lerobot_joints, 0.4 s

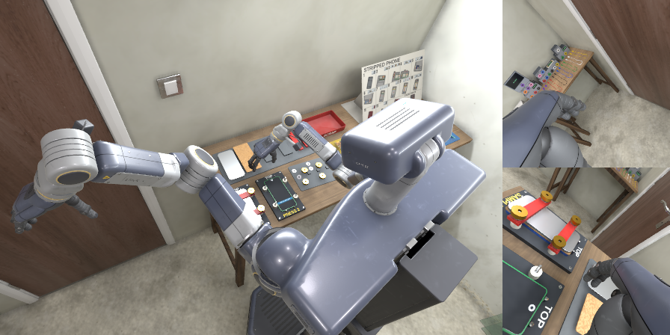R joints 31 39 -41 79 59 -90 -60, 510 -128 938, 1 0 -100, 21 98 0, 84, tips 15 -3 124, 24 96 125, 6 96 125, -10 40 66, -21 39 60. L joints 10 107 44 73 -73 -107 -26, 423 528 1367, 0 0 -100, -59 -80 0, 96, tips 15 12 123, 21 -106 124, 4 -106 125, -13 -107 122, -28 -104 102. Torso joints 657. Base. Camera -26 409 1919, 45 -39 -80, -62 -79 4
{"right_j1.pos": 30.6, "right_j2.pos": 39.0, "right_j3.pos": -41.4, "right_j4.pos": 79.0, "right_j5.pos": 59.0, "right_j6.pos": -90.3, "right_j7.pos": -59.9, "right_grip.pos": 87, "right_thumb_x.pos": 14.6, "right_thumb_y.pos": -2.6, "right_thumb_z.pos": 124.1, "right_index_x.pos": 23.5, "right_index_y.pos": 96.0, "right_index_z.pos": 125.3, "right_middle_x.pos": 6.5, "right_middle_y.pos": 95.8, "right_middle_z.pos": 125.4, "right_ring_x.pos": -9.8, "right_ring_y.pos": 39.9, "right_ring_z.pos": 65.9, "right_little_x.pos": -21.5, "right_little_y.pos": 38.7, "right_little_z.pos": 59.5, "left_j1.pos": 9.7, "left_j2.pos": 107.3, "left_j3.pos": 43.7, "left_j4.pos": 72.7, "left_j5.pos": -73.2, "left_j6.pos": -106.7, "left_j7.pos": -25.9, "left_grip.pos": 100, "left_thumb_x.pos": 15.1, "left_thumb_y.pos": 12.0, "left_thumb_z.pos": 123.1, "left_index_x.pos": 21.1, "left_index_y.pos": -105.7, "left_index_z.pos": 124.2, "left_middle_x.pos": 4.0, "left_middle_y.pos": -106.2, "left_middle_z.pos": 125.3, "left_ring_x.pos": -12.5, "left_ring_y.pos": -106.9, "left_ring_z.pos": 121.5, "left_little_x.pos": -28.1, "left_little_y.pos": -104.4, "left_little_z.pos": 102.2, "t1.pos": 657.2, "forward.pos": 0.0, "left.pos": 0.0, "turn_left.pos": 0.0}

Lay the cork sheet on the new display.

{"right_j1.pos": 20.3, "right_j2.pos": 53.1, "right_j3.pos": -37.7, "right_j4.pos": 51.4, "right_j5.pos": 64.0, "right_j6.pos": -83.0, "right_j7.pos": -69.3, "right_grip.pos": 87, "right_thumb_x.pos": 14.6, "right_thumb_y.pos": -2.6, "right_thumb_z.pos": 124.2, "right_index_x.pos": 23.5, "right_index_y.pos": 96.1, "right_index_z.pos": 125.3, "right_middle_x.pos": 6.4, "right_middle_y.pos": 96.0, "right_middle_z.pos": 125.4, "right_ring_x.pos": -9.8, "right_ring_y.pos": 40.0, "right_ring_z.pos": 66.4, "right_little_x.pos": -21.3, "right_little_y.pos": 38.6, "right_little_z.pos": 59.5, "left_j1.pos": 9.7, "left_j2.pos": 107.3, "left_j3.pos": 43.7, "left_j4.pos": 72.7, "left_j5.pos": -73.2, "left_j6.pos": -106.8, "left_j7.pos": -26.0, "left_grip.pos": 100, "left_thumb_x.pos": 15.1, "left_thumb_y.pos": 12.0, "left_thumb_z.pos": 123.1, "left_index_x.pos": 21.1, "left_index_y.pos": -105.7, "left_index_z.pos": 124.2, "left_middle_x.pos": 4.0, "left_middle_y.pos": -106.2, "left_middle_z.pos": 125.3, "left_ring_x.pos": -12.5, "left_ring_y.pos": -106.9, "left_ring_z.pos": 121.5, "left_little_x.pos": -28.1, "left_little_y.pos": -104.4, "left_little_z.pos": 102.2, "t1.pos": 657.3, "forward.pos": -0.1, "left.pos": 0.0, "turn_left.pos": 0.0}
